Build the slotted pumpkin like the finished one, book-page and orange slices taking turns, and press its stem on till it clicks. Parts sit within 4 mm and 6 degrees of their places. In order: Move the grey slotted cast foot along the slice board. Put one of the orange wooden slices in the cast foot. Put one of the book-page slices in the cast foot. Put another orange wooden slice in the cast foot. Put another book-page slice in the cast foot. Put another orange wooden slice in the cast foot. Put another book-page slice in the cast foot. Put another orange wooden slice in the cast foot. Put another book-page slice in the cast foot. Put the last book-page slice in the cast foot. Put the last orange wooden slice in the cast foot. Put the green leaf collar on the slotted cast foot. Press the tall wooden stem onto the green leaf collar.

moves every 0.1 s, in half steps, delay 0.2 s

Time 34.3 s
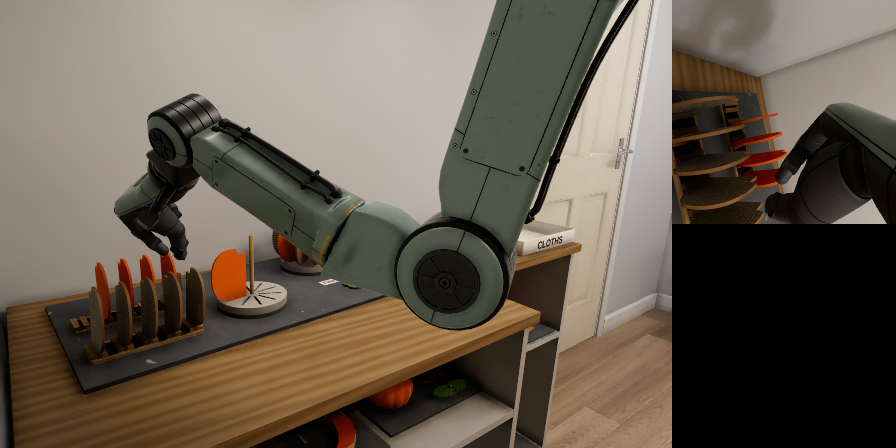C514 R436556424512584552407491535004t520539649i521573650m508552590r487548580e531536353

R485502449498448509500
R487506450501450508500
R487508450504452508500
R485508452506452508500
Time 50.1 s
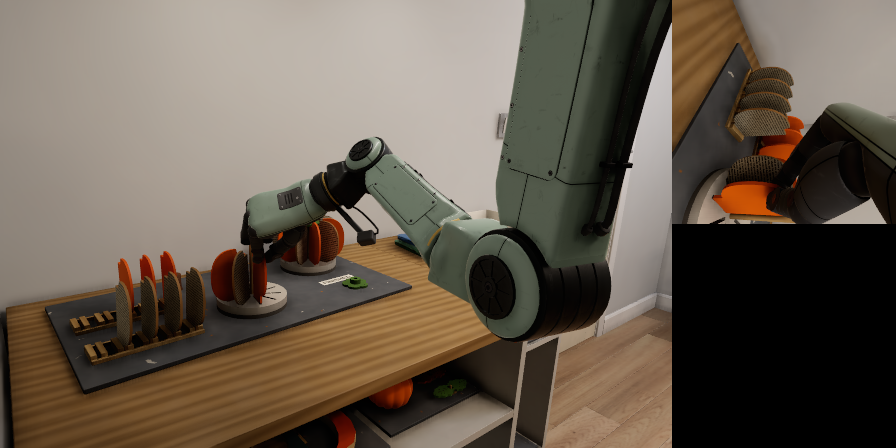C514 R470565445466575557408488462000t520543649i522562650m508553580r487550572e548539349

R500508500
hold
hold
Rt501504499
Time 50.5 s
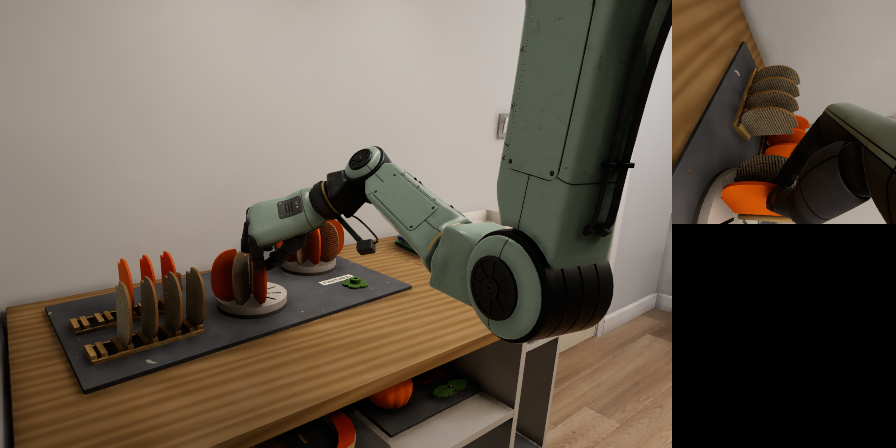C514 R470568445466575557408488462000t520543649i522562650m508553580r487550571e548539349

R500500500t499500500
Rt500499500i500501500
Ri500502501
Rt501500500
Ri499504501
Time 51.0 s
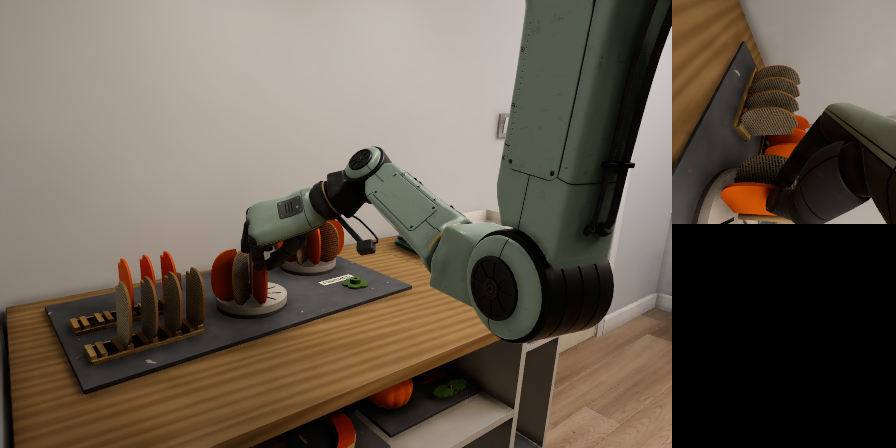C514 R470568445466575557408488462000t519541650i523561650m508553580r487550571e548539349

Rt501496499i499507501
Rt500493499i497518501m500499505r500499504
Ri498514500m500499506r500499506
Rt499498500i499507499m500500507r500499506
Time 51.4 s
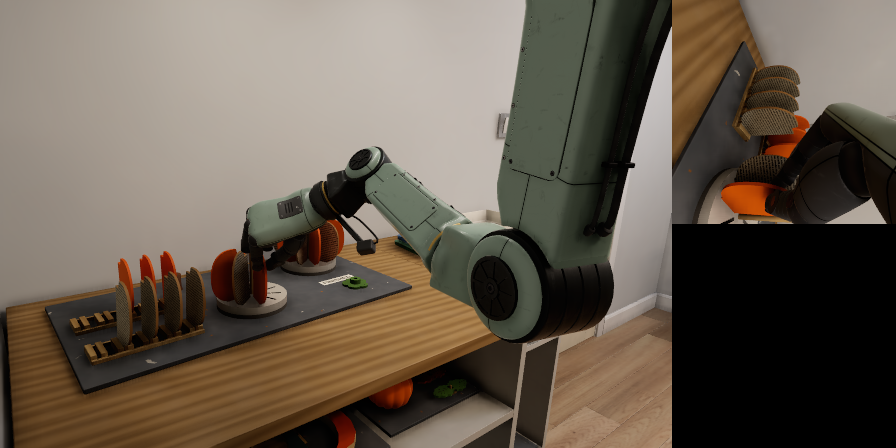C514 R470568445466575557408488462000t520539649i522563651m508553580r487550572e548539349

Rt499501500i500499499m500500503r500499504
Rt500503500m500500503
R504490493t500503500r500500502
R511474480t500503500
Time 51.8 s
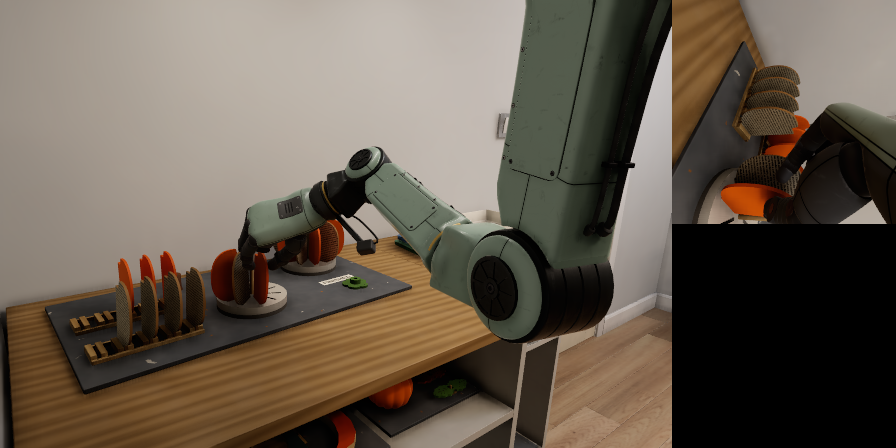C514 R470568445466575557408488462010t519535649i521574651m508553587r487549578e548539349

R511462465t500503500
R502458453500498500500m499500501
R482464444498494499500t500501500
R458476435497492500500
